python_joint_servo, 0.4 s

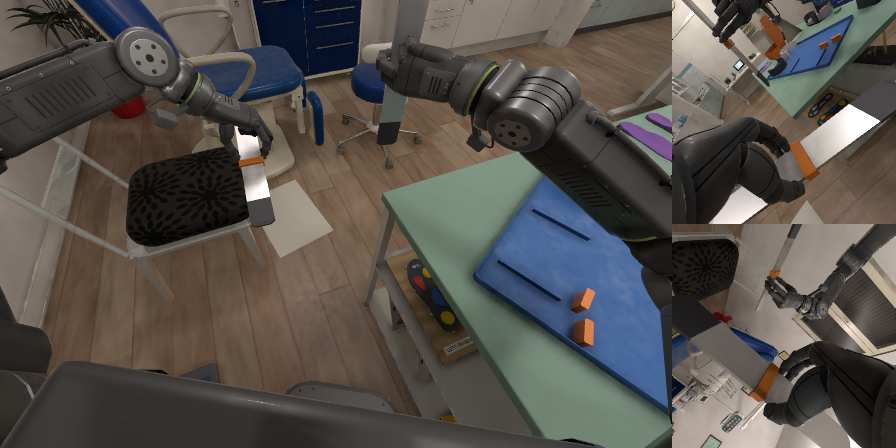R joints 65 43 -53 116 53 -27 -66, 585 -28 352, 96 28 0, -28 96 0, 35, tips 13 15 105, 20 62 105, 5 62 105, -9 36 47, -18 35 43. L joints 93 64 -87 101 111 -63 -32, 516 230 196, 0 -1 -100, -42 91 -1, 35, tips 13 -13 105, 20 -60 105, 6 -60 105, -8 -36 47, -18 -35 43. Torso joints 718. Base. Head 8 54. Camera 131 12 538, 58 8 -81, 14 -99 0
right.servo_j([1.129, 0.745, -0.928, 2.017, 0.933, -0.463, -1.150])
right.gripper.move(0.035)
right.move_thumb(0.013, 0.015, 0.105)
right.move_index(0.020, 0.062, 0.105)
right.move_middle(0.005, 0.062, 0.105)
right.move_ring(-0.009, 0.036, 0.047)
right.move_little(-0.018, 0.035, 0.043)
left.servo_j([1.620, 1.120, -1.514, 1.761, 1.938, -1.092, -0.565])
left.gripper.move(0.035)
left.move_thumb(0.013, -0.013, 0.105)
left.move_index(0.020, -0.060, 0.105)
left.move_middle(0.006, -0.060, 0.105)
left.move_ring(-0.008, -0.036, 0.047)
left.move_little(-0.018, -0.035, 0.043)
torso.move(0.718)
base.move(0.000, 0.000, 0.000)
head.move(0.138, 0.943)

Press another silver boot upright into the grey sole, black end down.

right.servo_j([1.127, 0.749, -0.923, 2.025, 0.929, -0.466, -1.145])
right.gripper.move(0.020)
right.move_thumb(0.014, 0.037, 0.099)
right.move_index(0.019, 0.052, 0.103)
right.move_middle(0.004, 0.051, 0.102)
left.servo_j([1.623, 1.124, -1.513, 1.770, 1.937, -1.092, -0.559])
left.gripper.move(0.020)
left.move_thumb(0.014, -0.036, 0.100)
left.move_index(0.019, -0.049, 0.102)
left.move_middle(0.005, -0.049, 0.102)
base.move(-0.052, -0.023, 0.008)
